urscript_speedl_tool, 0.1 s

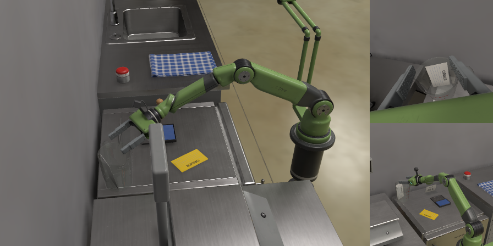R -236 899 1089, -78 32 -54, -57 0 82, 82. Camera 1083, 0 60 80, 100 1 0

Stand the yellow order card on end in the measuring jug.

speedl(in_tool([-0.111, -0.044, -0.137, 0.06, -0.69, -0.06]), a=5)
rq_move(55)
